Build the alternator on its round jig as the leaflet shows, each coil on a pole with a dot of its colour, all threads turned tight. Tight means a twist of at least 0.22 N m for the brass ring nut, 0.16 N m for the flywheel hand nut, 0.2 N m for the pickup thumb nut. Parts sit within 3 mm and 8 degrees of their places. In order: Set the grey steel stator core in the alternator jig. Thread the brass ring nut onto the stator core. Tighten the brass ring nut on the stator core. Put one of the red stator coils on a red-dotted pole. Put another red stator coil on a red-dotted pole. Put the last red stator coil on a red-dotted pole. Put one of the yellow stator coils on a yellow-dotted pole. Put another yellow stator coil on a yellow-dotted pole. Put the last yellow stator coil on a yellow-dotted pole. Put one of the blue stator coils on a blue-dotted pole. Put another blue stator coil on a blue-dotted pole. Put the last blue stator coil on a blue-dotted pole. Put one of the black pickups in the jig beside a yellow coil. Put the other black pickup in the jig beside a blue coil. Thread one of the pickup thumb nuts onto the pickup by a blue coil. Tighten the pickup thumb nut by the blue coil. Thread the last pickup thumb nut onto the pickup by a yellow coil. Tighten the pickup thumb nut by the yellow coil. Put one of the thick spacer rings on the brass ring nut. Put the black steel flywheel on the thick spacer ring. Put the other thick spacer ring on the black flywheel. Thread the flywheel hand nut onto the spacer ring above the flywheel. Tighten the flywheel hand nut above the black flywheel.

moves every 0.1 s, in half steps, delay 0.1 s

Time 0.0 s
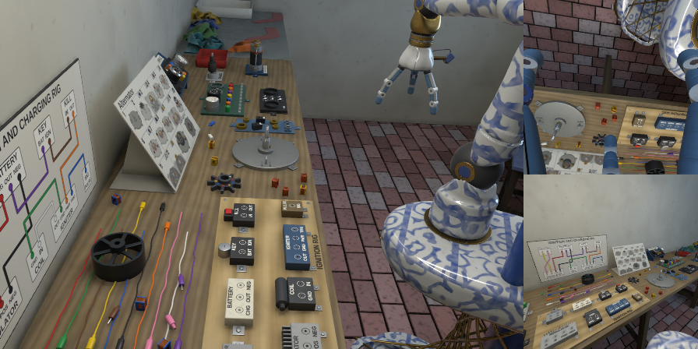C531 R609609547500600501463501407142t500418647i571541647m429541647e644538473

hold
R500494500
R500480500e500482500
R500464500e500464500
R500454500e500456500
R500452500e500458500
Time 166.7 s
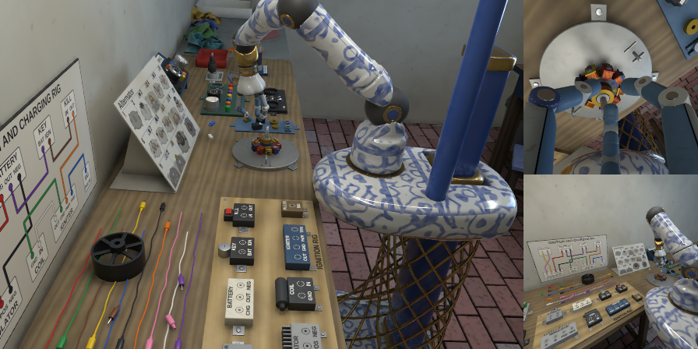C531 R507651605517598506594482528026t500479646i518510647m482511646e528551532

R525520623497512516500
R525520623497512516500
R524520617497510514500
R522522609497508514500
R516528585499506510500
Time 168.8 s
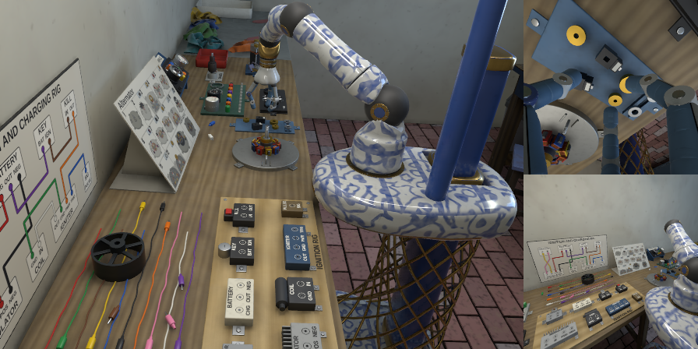C531 R516661648500600500599500516048t500457646i523513647m477513646e532567574

R499520508502512500500
R497538516502522500500
R495548518500522500500
R497550514500516500500
R499544508502510500500e489534509
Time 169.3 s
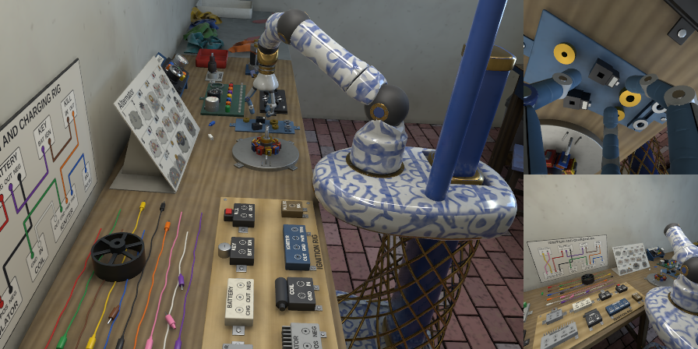C531 R516669651500600500600500503048t500457646i523513647m477513646e530572577

R500534504
R500518500
hold
hold
hold
Rt500510501i495497501m505497501
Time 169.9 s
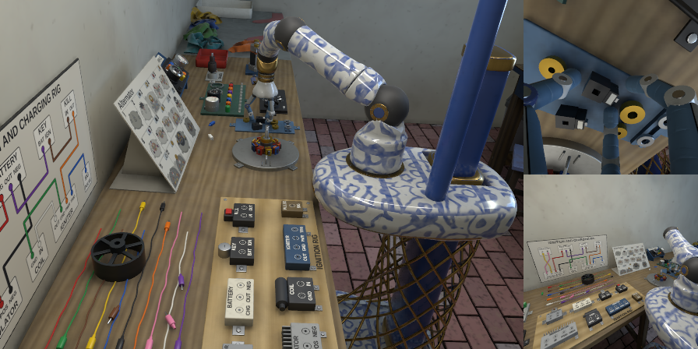C531 R516675652500600501600500500048t500457646i523513647m477513646e529577578

hold
Rt500511500
Rt500508500i495497501m505497501
Rt500505499i494497500m505497500
Ri494497499m506497499
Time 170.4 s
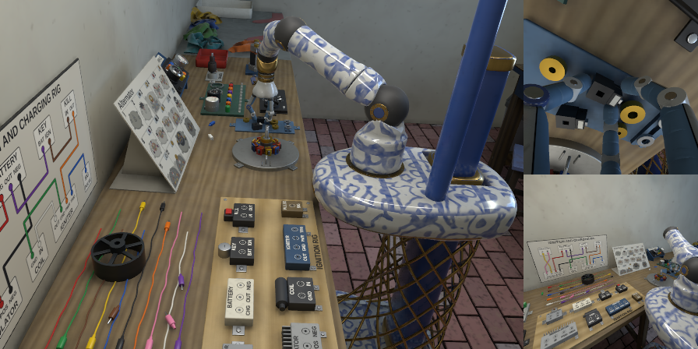C531 R516675652500600501600500500032t500469647i518510648m482510648e529577578

Ri493496498m507496498
Rt500502500i492496497m507496498
Rt500503500m508497498
Rt500504499m509497497
Rt500505499m510498497
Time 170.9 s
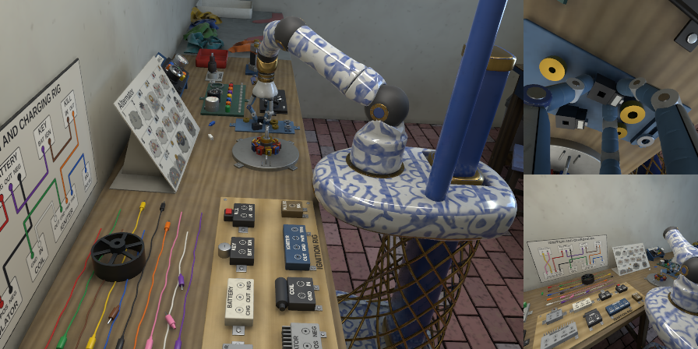C531 R516675652500600501600500500026t500470647i515508648m485507648e529577578

Rt500506498m512498495
R500496498t500507498m512498495
R501476492500498500500
R501454480500496500500
R503440456500486500500
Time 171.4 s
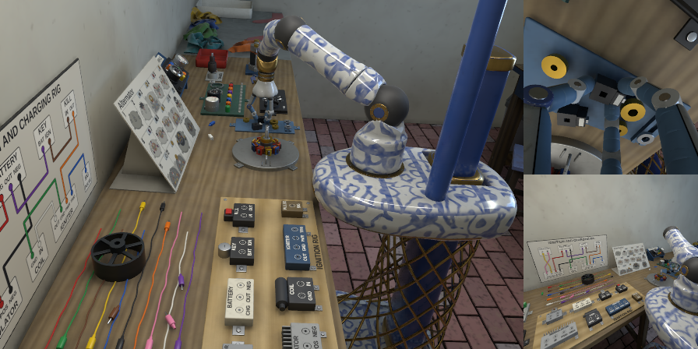C531 R516673651500600501600500501025t500473647i516508649m487509648e529576577

R503436434500472500500
R504432415500460500500
R505428401500452498500
R505428397500446498500
R502430396500440498500
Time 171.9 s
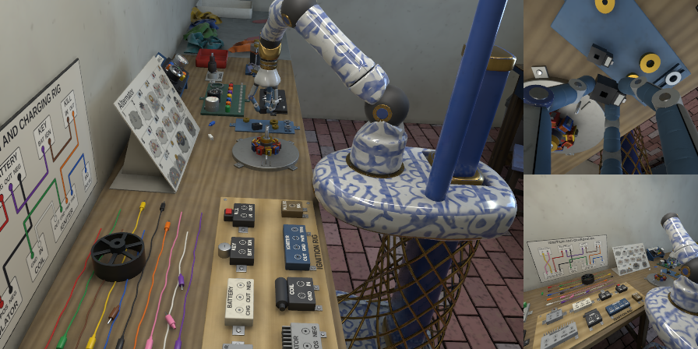C531 R516656633500600502596500528025t500473647i517508649m487510648e532555560

R505432397500438498500
R505432397500436496500
R504438393500434496500
R504450389500434496500
R506486387500436496500
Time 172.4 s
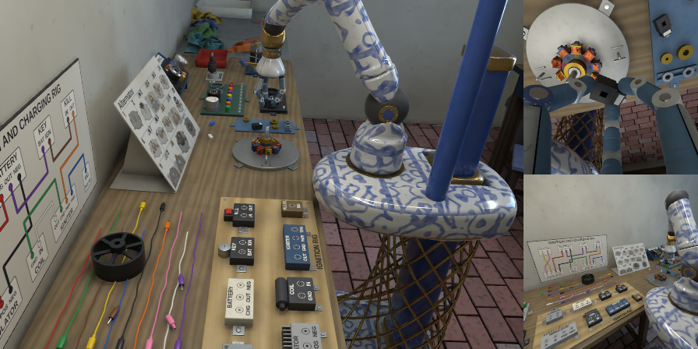C531 R517638605499600504565497576025t500473647i517508649m487510648e550534540

R504526391500440496500
R503562408500444496500
R503584426500448498500
R502586442500458498500
R501574456500470498500
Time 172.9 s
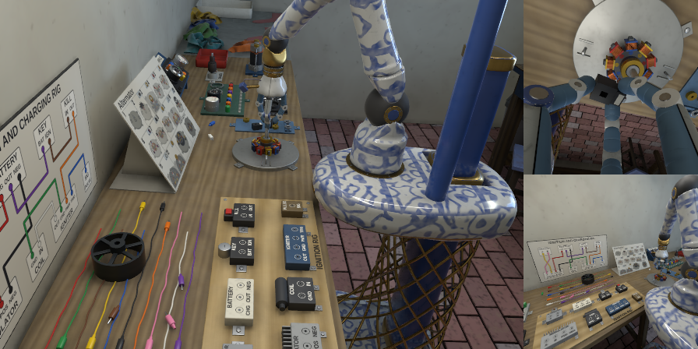C531 R517647579500600505516495599025t500473647i517508649m487510648e559529532

R502560470500480500500
R503546480498488500500
R501526490
hold
hold
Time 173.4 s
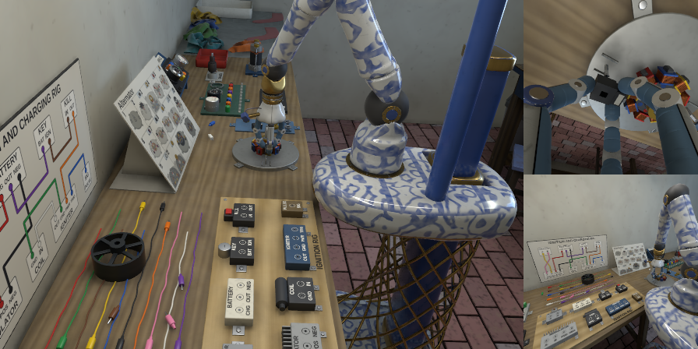C531 R517662572500600505499495600025t500473647i517508649m487510648e551533533

hold
R498500500500504502500
R496504500500514506500
R496506500499516508500
R498508500
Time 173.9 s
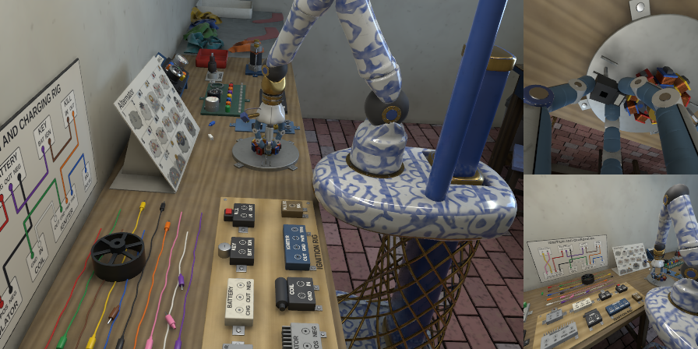C531 R517662571498600505503495600025t500473647i517508649m487510648e551533533

R500510500
R500510500
R500510500
R500510500
R500510500
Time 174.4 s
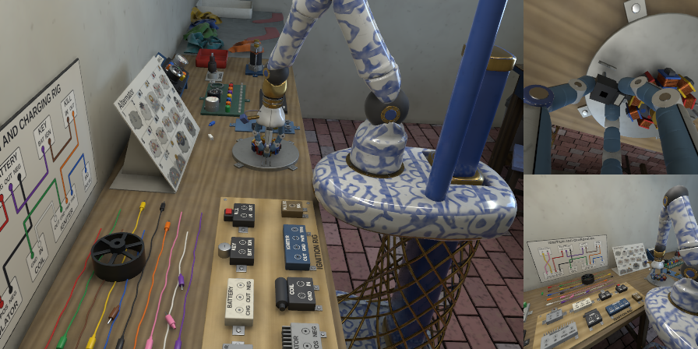C531 R517665572496600504507496600025t500473647i517508649m487510648e549534535

R500510500
R500510500
R500508500
R500508500
R500510500
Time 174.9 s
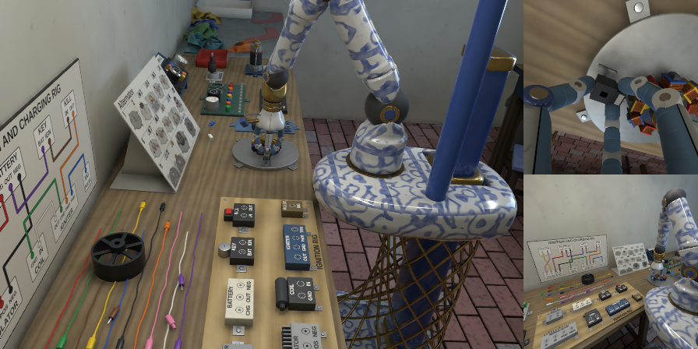C531 R517668572496600504507496600025t500473647i517508649m487510648e547535536

R500510500
R500510500
R500510500
R500510500
R500510500
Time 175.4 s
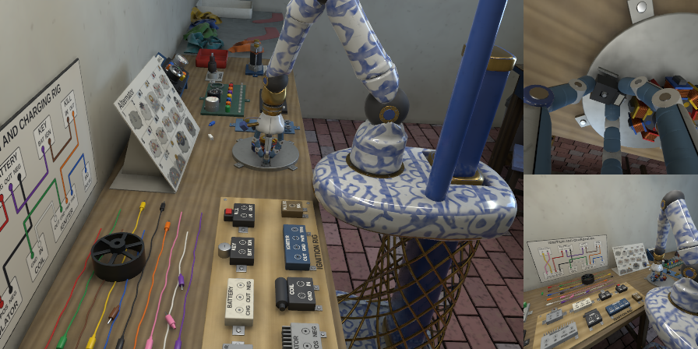C531 R517671571496600504507496600025t500473647i517508649m487510648e545537537

R500510500
R500506500
R500502500
hold
hold
Rt500491500i505503500m495503500
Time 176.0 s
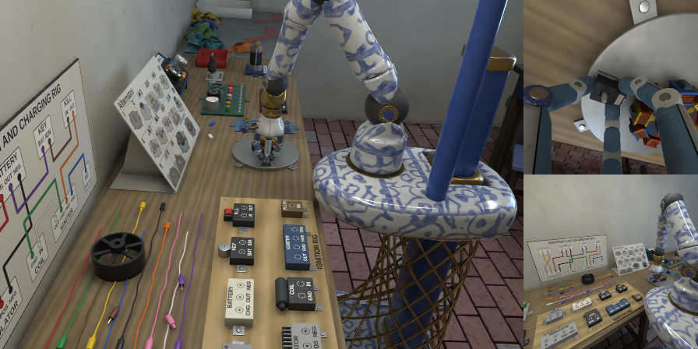C531 R517673571496600504507496600025t500473647i517508649m487510648e544538539

Rt500492499i505503499
Rt500493498m495503499
Rt500492500i505503500m495502499
Rt500496501i502502500m494502500
Ri501502499m495501500
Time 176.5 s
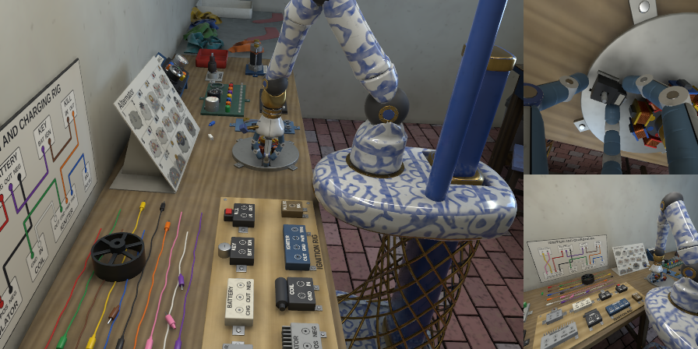C531 R517673571496600504507496600039t500464645i522511648m482513647e544538539

Rt500501501
Rt500501500
Rm499500499
hold
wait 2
R500474502
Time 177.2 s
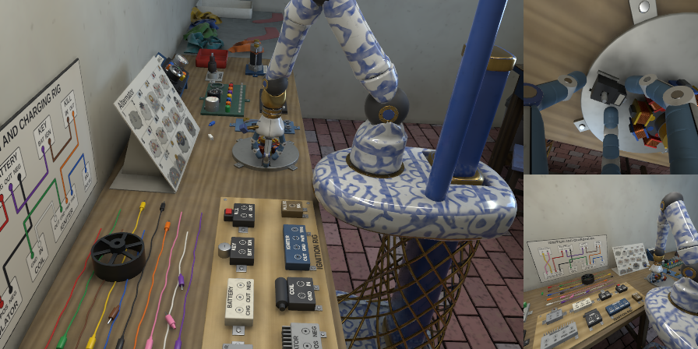C531 R517673571496600504507496600044t500462646i523513647m477514646e544538539

R500446506500502500500
R499424518500512500500
R498410532498524500500
R495398546498536498500
R496398558496544498500
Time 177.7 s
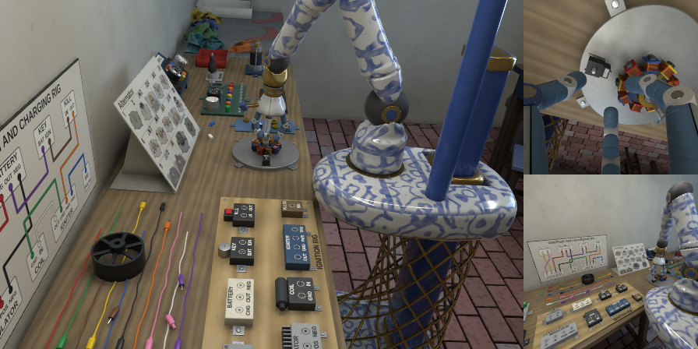C531 R516655577496600504519497598044t500462646i523513647m477514646e554532533

R494418581496550498500
R491448603498554498500
R490492615498558498500
R490530615498558498500
R492552613498554500500
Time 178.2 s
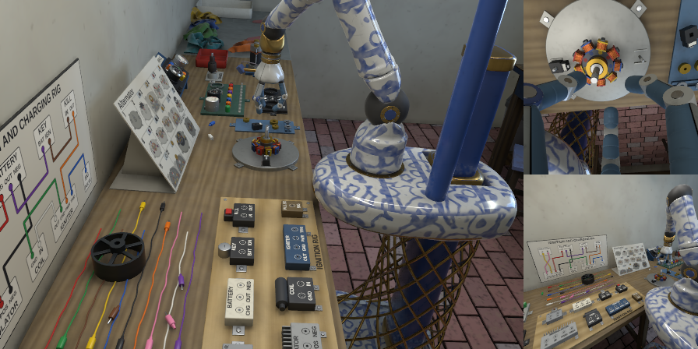C531 R515641601498600501563500578044t500462646i523513647m477514646e551533538

R492560611500552500500
R494562605500548500500
R493558595500540500500
R494550581502530500500
R496540562502520500500
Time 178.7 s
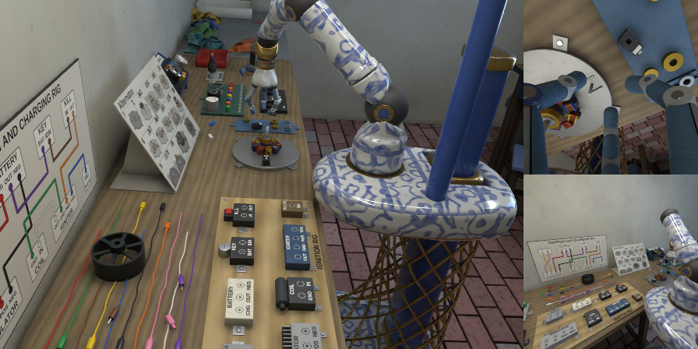C531 R513657628500600499589500545044t500462646i523513647m477514646e533552557

R497524536502512502500
R499508512502504502500
R500500500
hold
hold
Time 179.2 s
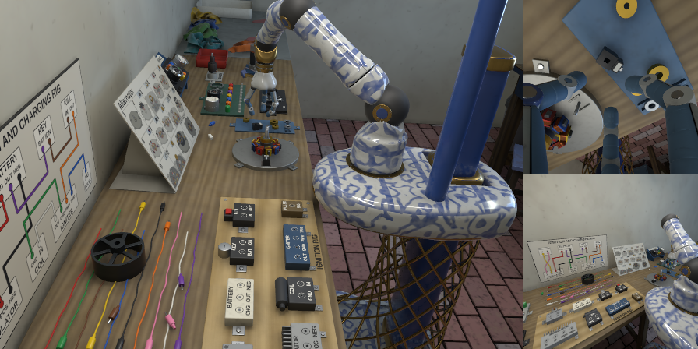C531 R513661635500600500592500539044t500462646i523513647m477514646e531559564

hold
R494518506500504500500
R489538515500510500500
R489550517500510500500
R491550513500508500500
R494544506
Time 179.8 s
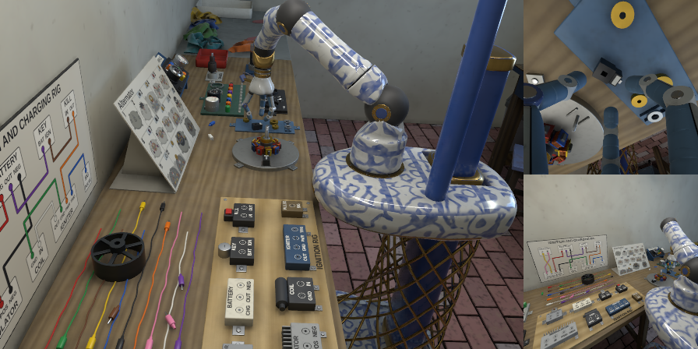C531 R512668637500600500594500534044t500462646i523513647m477514646e529565567

R498534502e488524505
R500518500
hold
hold
hold
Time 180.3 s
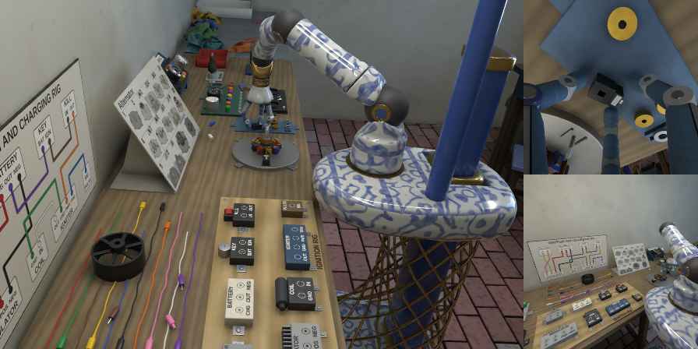C531 R511675638500600500595500532044t500462646i523513647m477514646e526570569

Rt500509500i495497501m504497501
hold
Rm505497501
Rt500503500i494497500m505497501
Ri494496499m505497500
Ri493496498m506497499
